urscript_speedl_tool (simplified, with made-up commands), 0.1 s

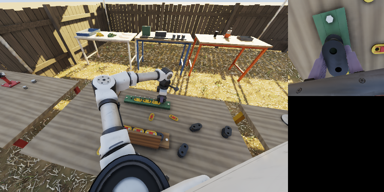R 136 542 509, 1 100 0, -21 1 -98, 36. Base. Camera 618, 0 71 71, 100 0 0

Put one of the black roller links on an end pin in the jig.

speedl(in_tool([0.000, 0.000, 0.031, 0.00, 0.00, 0.00]), a=5)
rq_move(197)
set_base([0.000, 0.000, 0.00])
